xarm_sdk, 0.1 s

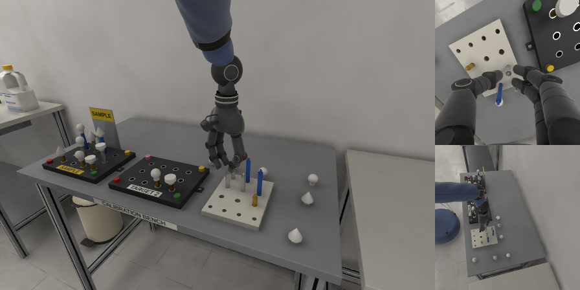R 639 -572 107, 0 1 -100, 43 90 1, 18, tips 0 -21 176, 15 20 178, -15 19 178. Base. Camera 101 -799 462, 81 38 -45, 42 -91 -2
arm.set_servo_cartesian([639.3, -572.0, 106.5, 179.4, -0.2, 154.6])
arm.set_gripper_position(99)
arm.move_thumb(0.0, -20.6, 176.3)
arm.move_index(15.2, 19.9, 178.3)
arm.move_middle(-15.2, 19.3, 177.9)
base.move(0.0, 0.0, 0.0)

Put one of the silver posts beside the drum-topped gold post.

arm.set_servo_cartesian([639.4, -571.6, 102.2, 179.5, -0.1, 154.6])
arm.move_thumb(0.0, -20.6, 176.5)
arm.move_index(15.2, 20.2, 178.1)
arm.move_middle(-15.2, 19.7, 178.0)
base.move(0.0, 0.1, 0.0)
